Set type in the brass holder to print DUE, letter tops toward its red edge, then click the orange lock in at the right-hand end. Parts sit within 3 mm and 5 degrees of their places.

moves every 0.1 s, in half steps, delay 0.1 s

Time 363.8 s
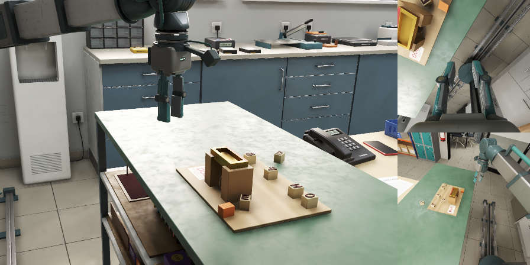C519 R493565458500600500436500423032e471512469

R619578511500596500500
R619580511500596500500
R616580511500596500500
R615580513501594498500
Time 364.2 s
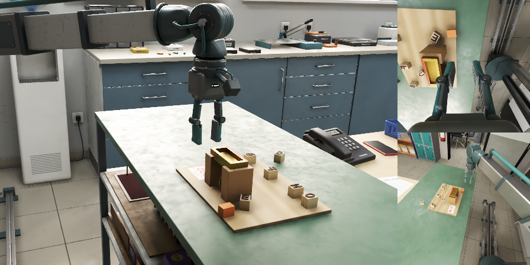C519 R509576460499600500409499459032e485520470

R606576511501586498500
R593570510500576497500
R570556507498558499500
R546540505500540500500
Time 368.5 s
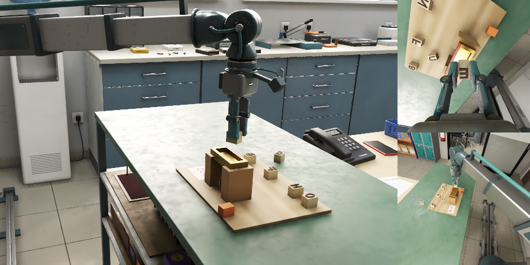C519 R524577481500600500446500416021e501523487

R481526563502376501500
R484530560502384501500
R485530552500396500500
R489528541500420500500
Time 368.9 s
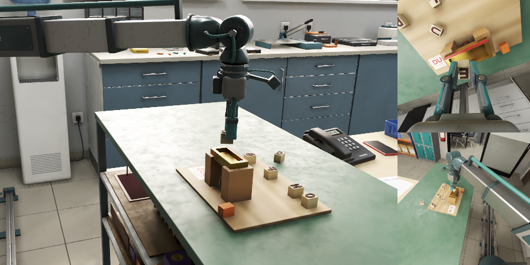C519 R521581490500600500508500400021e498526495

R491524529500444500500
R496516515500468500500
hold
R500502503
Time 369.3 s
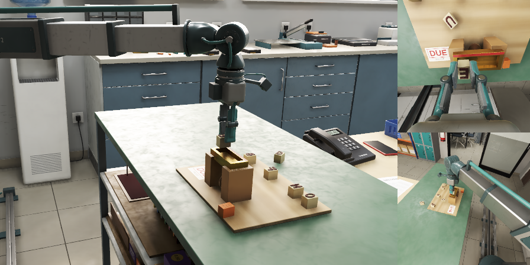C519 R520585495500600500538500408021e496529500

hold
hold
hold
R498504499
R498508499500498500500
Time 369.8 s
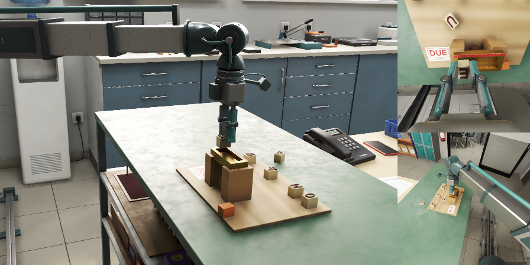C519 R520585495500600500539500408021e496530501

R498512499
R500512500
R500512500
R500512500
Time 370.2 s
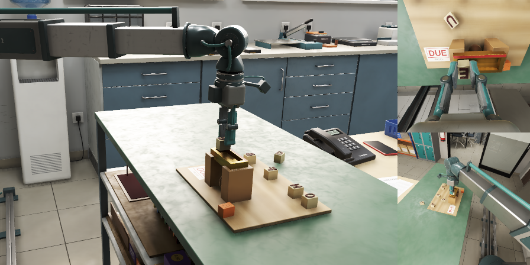C519 R520587495500600500540500408021e496531501

R500514500
R499516502
R499518502
R499516502
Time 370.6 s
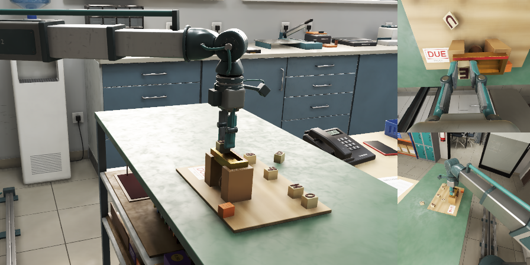C519 R520589495500600500540500408021e496533501

hold
hold
R500504500
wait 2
R500504500500500500510
hold
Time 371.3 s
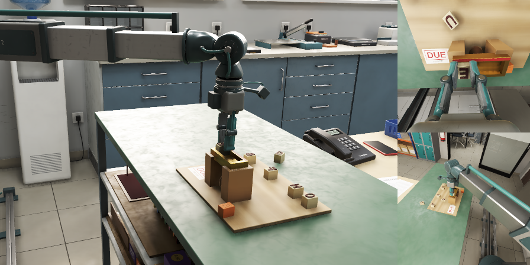C519 R520590495500600500540500408021e496534501

hold
hold
hold
hold
hold
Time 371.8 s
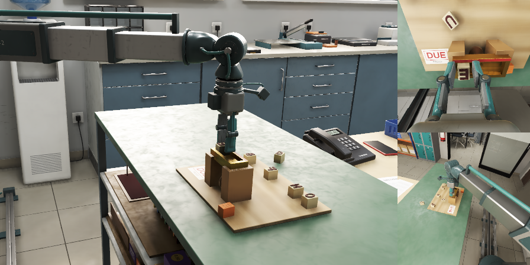C519 R520591495500600500540500408031e495534501

hold
R500486500
R502470501500502500500
R503438503500506500500
R506414508500514500511
R520416520500540500500
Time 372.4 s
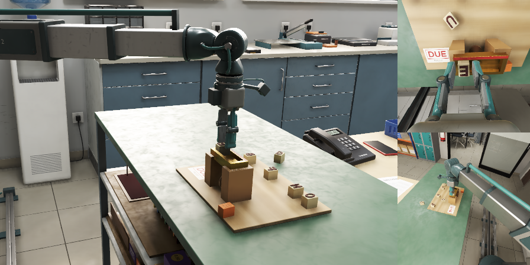C519 R520587495500600500539500408031e496531501

R534440534500566500500
R546492544500590500500
R553540549502602501500
R551580548502602501500
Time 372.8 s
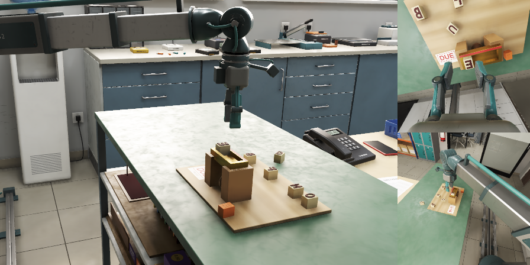C519 R524576500500600500512500401042e500522505

R548602546500596500500
R537608537500576500500
R526602525500554500500
R514580514
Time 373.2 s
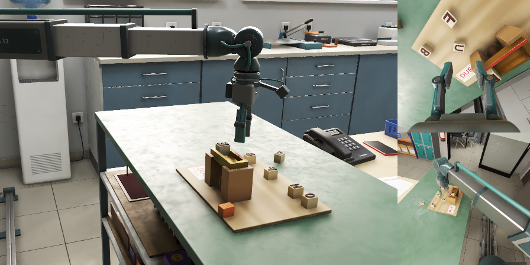C519 R532590507500600500461500408042e507534511

R508558506
hold
R500516500
hold
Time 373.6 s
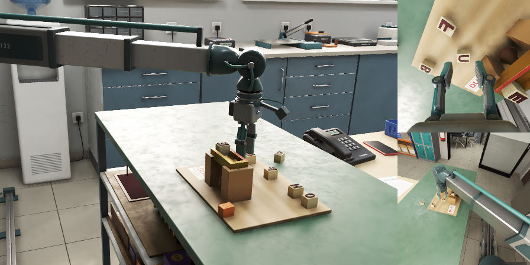C519 R533601508500600500450500414042e509543512

hold
hold
hold
R500506500500502500500
R500514500
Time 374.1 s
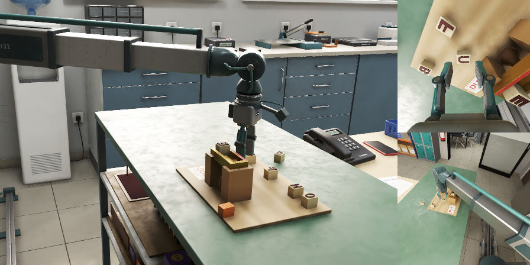C519 R533602508500600500450500414042e509544512

R500526500
R500536500
R500538500
R500536500
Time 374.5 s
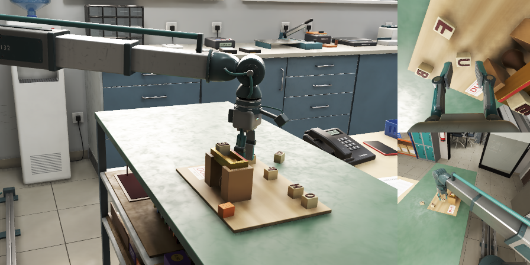C519 R533607508500600500449500414042e509548512

R500528500
R500522500
hold
hold
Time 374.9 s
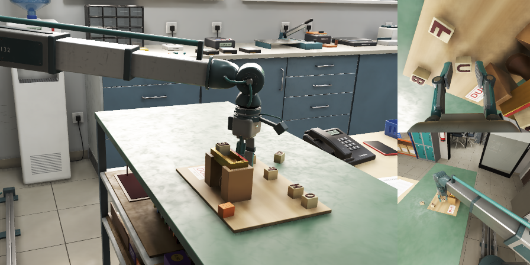C519 R533611508500600500449500414042e509552512

hold
R500500500500502497474
hold
hold
R500500500500500500500
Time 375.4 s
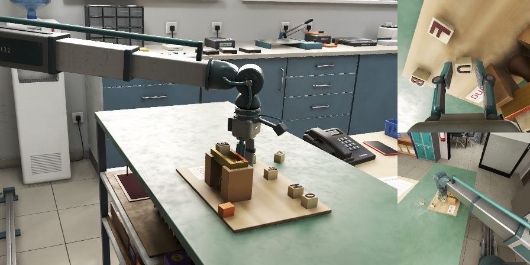C519 R533611508500600500449500414041e509552512

hold
hold
hold
hold
R500486500500498500500
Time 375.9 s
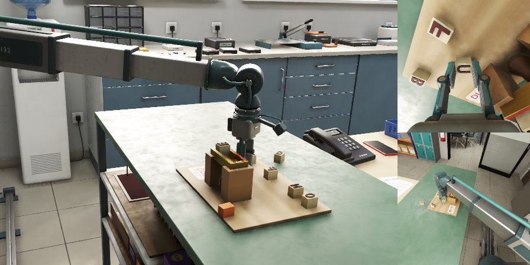C519 R533611508500600500448500414029e509552512

R498468499500494500500
R497434495500478500500
R492406488500458500500
R487394481500432500500
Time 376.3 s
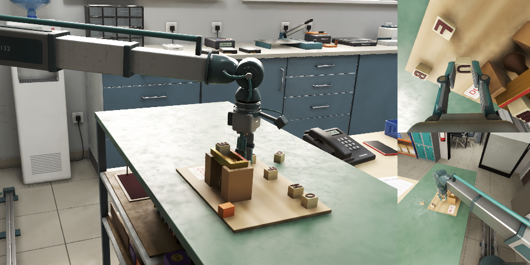C519 R533603508501600500457500410029e508545511

R483398473500408500500
R480414470500394500500
R480432468499386502500
R479444466499386502500
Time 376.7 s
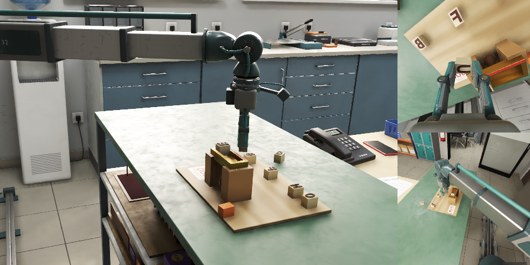C519 R530588504501600500507500400029e505532508

R479456466499384502500
R480464468500384500500
R480470468500384500500
R480474468500384500500
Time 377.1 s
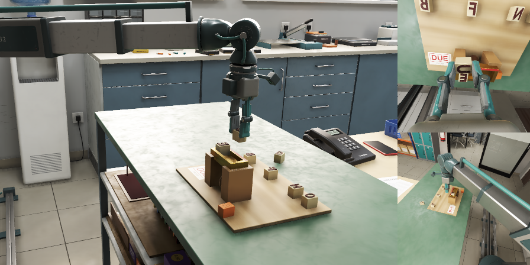C519 R527582498500600500564500423029e503527503

R479478466500384500500
R479482466500384500500
R479486469500384500500
R480492468500384500500
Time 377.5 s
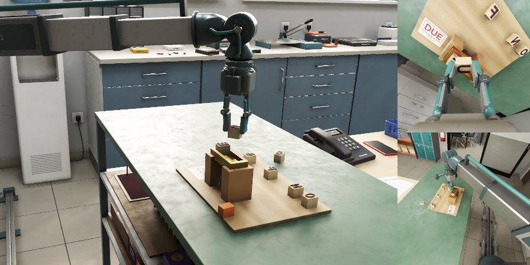C519 R524579494500600500595500468029e501524500

R480498468500386500500
R483514473500404500500
R487532481498426499500
R492540488498454499500
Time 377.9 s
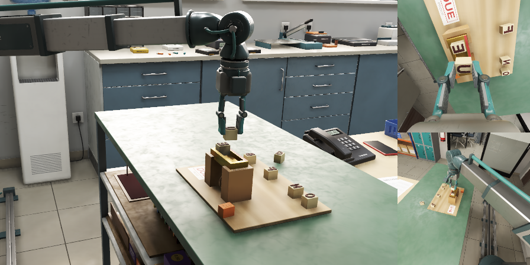C519 R521579489500600500597500525029e498524495

R495540493
R498528496500490500500
hold
hold
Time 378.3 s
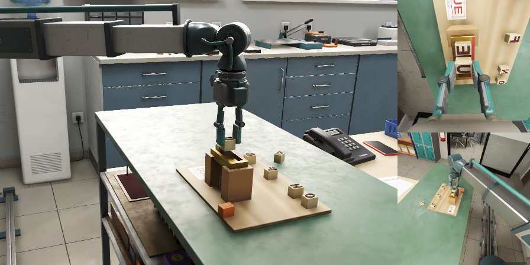C519 R521585488500600500592500539029e497530494

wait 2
R500502503
R498506506498500499500
R498508506
R499510504
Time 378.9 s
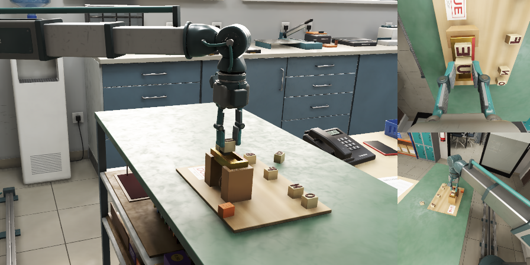C519 R520586488500600500592500540029e496530495

R502510501
R500512500
R500514500
R499518502
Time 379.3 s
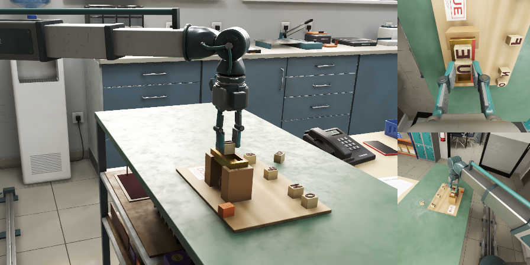C519 R520588489501600499592500540029e496532495

R499518502
R500516503
R499512502
hold
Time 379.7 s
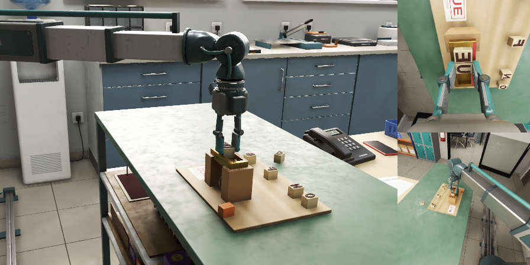C519 R520590489501600499592500540029e496534495

hold
R500504500500500500510
hold
hold
hold
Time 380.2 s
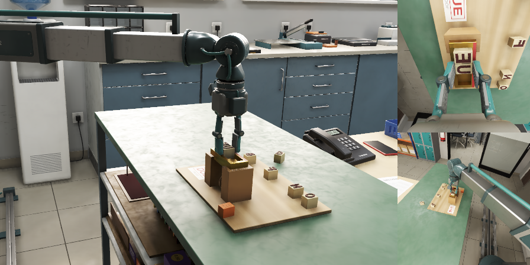C519 R520591489501600499592500540036e496534495

hold
hold
R500484500
R500464500
R499430502
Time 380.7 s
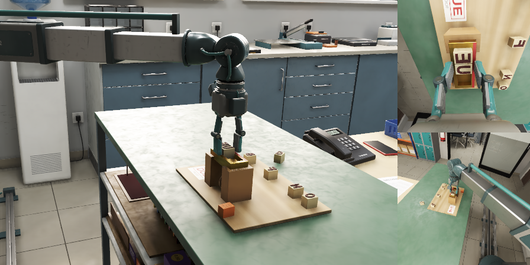C519 R520590489501600499592500540039e496534495

R502408504500506500503
R519420524500534500500
R538452548502566501500
R557492569502594501500
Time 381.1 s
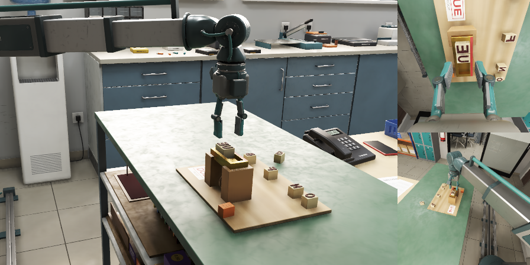C519 R521579490501600499593499536042e496524496

R565518581502610501500
R568532584500616500500
R570540585501620498500
R570544585501620498500
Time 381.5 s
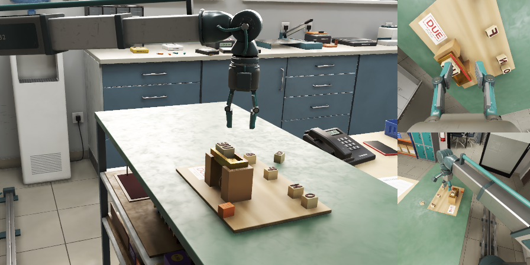C519 R530579501500600499599500483042e505524506

R570546585501620498500
R570548585501620498500
R570548585500620500500
R570548585501620498500
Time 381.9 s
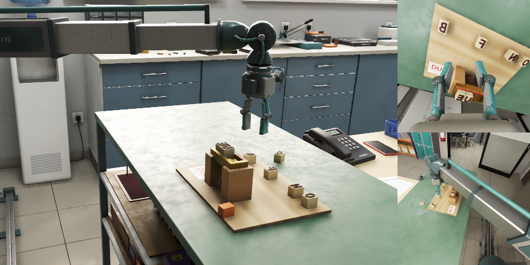C519 R541586514500600500569499427042e516530517

R570550585503620500500
R570554585503622500500
R570554585502620501500
R565552578500612500500
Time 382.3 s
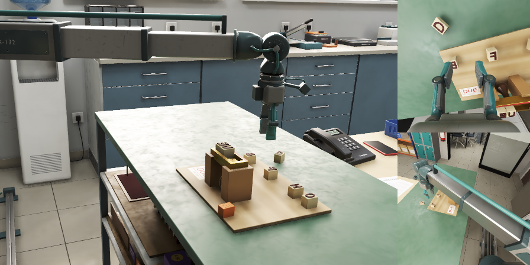C519 R553595529500600500502500400042e529539532

R556550570500600500500
R543540554500576500500
R530530539501554498500
R519520521501530498500
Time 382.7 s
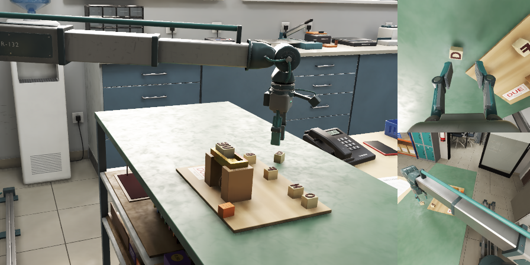C519 R561601539500600500456500410042e536544539

R508510509
hold
hold
hold
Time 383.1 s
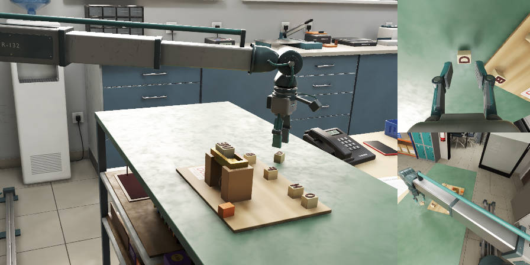C519 R563604542501600500444501417042e538546541

R498506499
R498516499
R498528499
R498536499
R500538500
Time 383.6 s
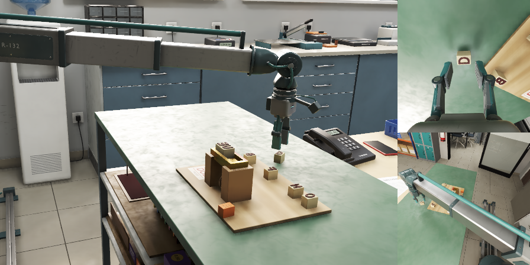C519 R562606542500600500445501417042e537548541

R500536500
R500530500
R500522500
hold
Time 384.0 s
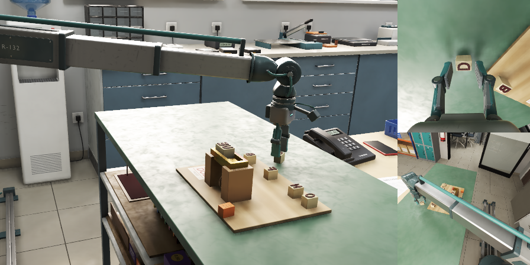C519 R562612542500600500445501417042e537554541

hold
hold
R500500500500500500474
hold
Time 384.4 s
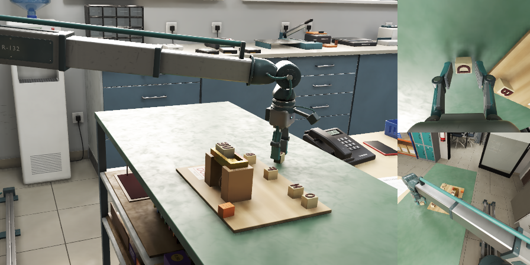C519 R562613542501600500445501417042e537554541

hold
hold
hold
hold
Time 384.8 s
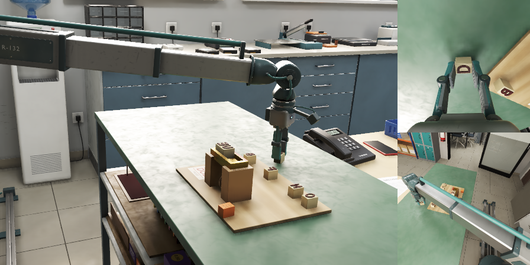C519 R562613542500600500445501417029e537554541

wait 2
R495488493500494500500
R489472485500482500500
R477448465500458500500
R463428445500432500500
R451416428500410500500
